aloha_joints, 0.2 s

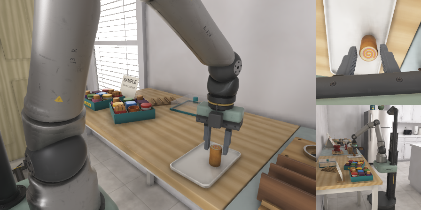R joints 84 18 67 122 -21 52 -21, 393 -168 58, 0 0 -100, 27 -96 0, 40. Torso joints 425. Base. Camera -39 -409 339, 63 71 -31, 74 -67 -1
[1.467, 0.314, 1.166, 2.132, -0.362, 0.916, -0.366, 0.36, 0.425, 0.000, 0.000, 0.000]

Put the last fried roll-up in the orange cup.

[1.465, 0.313, 1.163, 2.132, -0.360, 0.915, -0.359, 0.34, 0.425, 0.000, 0.000, 0.000]
